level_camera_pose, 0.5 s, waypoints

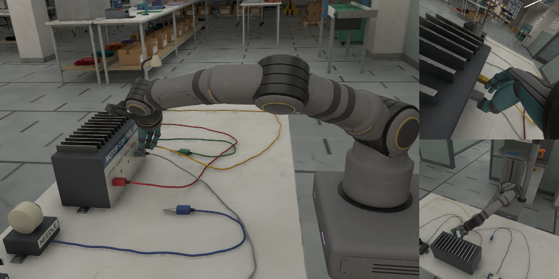R -186 409 895, -30 95 10, 32 0 95, 29, tips 13 18 104, 18 60 105, 4 60 105. Base. Camera 477, -2 40 92, 100 4 0
R454602474470595510532500595029t500500500i500500500m500500500 B500500500

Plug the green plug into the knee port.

R471601485471595511533499594029i500501500m500499500 B501500500
